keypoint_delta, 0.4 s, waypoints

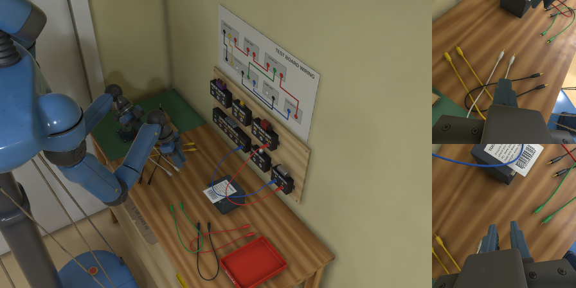R -136 1282 1279, 37 92 -9, -23 0 -97, 22. L -294 1287 1453, 60 70 -38, -54 0 -84, 0. Base. Camera 1437, 0 68 73, 100 0 0

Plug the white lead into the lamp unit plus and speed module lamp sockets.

R488505543474510490454510498 L461570520495500496501500504 B500500500
